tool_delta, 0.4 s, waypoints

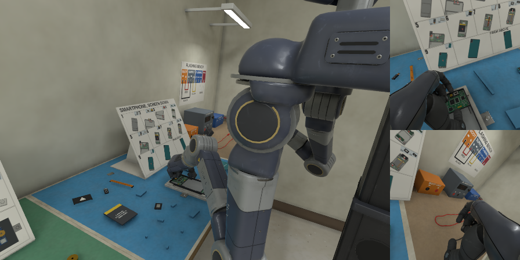R 216 314 1031, -15 94 30, -29 -33 90, 22, tips 17 21 106, 17 72 108, 6 44 75, -10 40 66, -21 39 60. L -11 395 725, 21 89 41, 90 0 -44, 23, tips 16 -21 107, 16 -73 108, 6 -44 74, -10 -41 65, -21 -39 59. Base. Camera 434, 2 28 96, 100 -8 0

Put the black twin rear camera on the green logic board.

R500500500t500500500i500500500m500500500r500500500l501500500 L498494494502498499496t501496500i501504500m500500500r500501500l500500500 B501500500
